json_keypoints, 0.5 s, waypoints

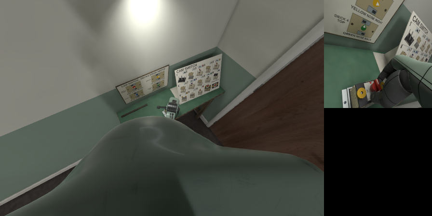R 510 -192 95, 1 0 -100, 88 -48 1, 11, tips 19 36 149, 21 78 149, 8 54 76, -14 52 67. Camera 92 -14 965, 44 -10 -89, -22 -98 0
{"arm": {"points": [508.9, -191.6, 215.4, 496.5, -184.1, 95.3, 523.9, -199.2, 95.6], "thumb": [19.1, 35.8, 148.6], "index": [20.8, 78.0, 149.4], "middle": [8.3, 54.4, 75.6], "ring": [-13.6, 51.8, 67.1]}}

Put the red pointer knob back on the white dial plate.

{"arm": {"points": [509.4, -190.3, 229.0, 498.1, -177.3, 108.9, 523.6, -203.4, 109.2], "thumb": [19.5, 31.1, 148.5], "index": [19.8, 81.0, 149.4], "middle": [8.3, 52.4, 84.6], "ring": [-13.6, 48.8, 75.1]}}
